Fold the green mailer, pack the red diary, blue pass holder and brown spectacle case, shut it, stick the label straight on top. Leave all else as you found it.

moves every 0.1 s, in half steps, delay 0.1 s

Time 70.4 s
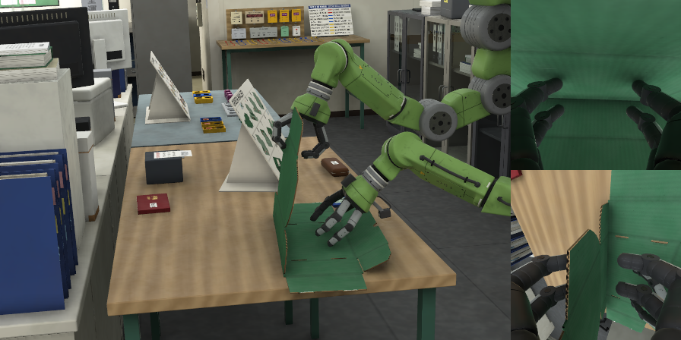C515 R518608687458589484590543502045t518470631i518530631m482530631r482469631e605594708 L531644653428569497504501400080t518549646i518453646m482452647r482548647e641621620

R595538502499498487500
R592546500501500481500 Lt502497501i500502501
R586554498501500474500
R556538500500500478500 Li500501501
R522518500
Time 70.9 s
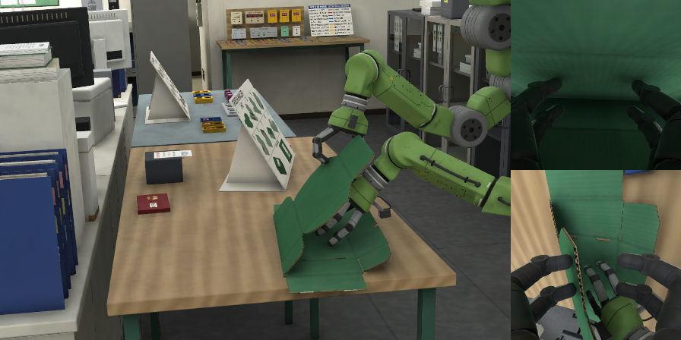C515 R543619688471594482595530503045t518469631i518530631m482530631r482470630e624600712 L531644653428569497505501400080t518549647i518453647m482452647r482548647e641621620

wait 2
Rt500501500 Lt501497501
Li500501501
hold
R496504499 Li500500501
Lt502497500
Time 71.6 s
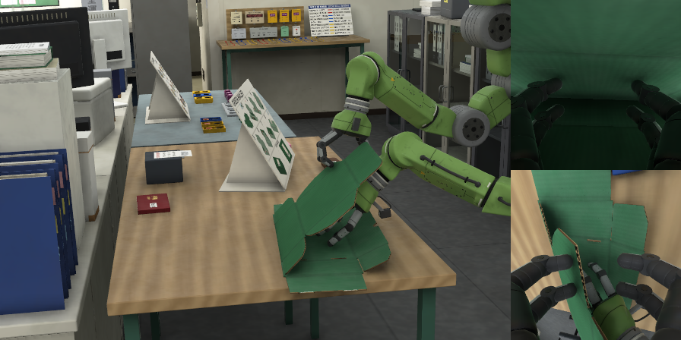C515 R544620688473595482596528503045t518469631i518530631m482530631r482470630e626600712 L531644653428569497505501400079t518548647i518453647m482452647r482548647e641621620

hold
R498502499 Lt502496500i500499500
hold
R484494499501500503500
R452472499499500512500
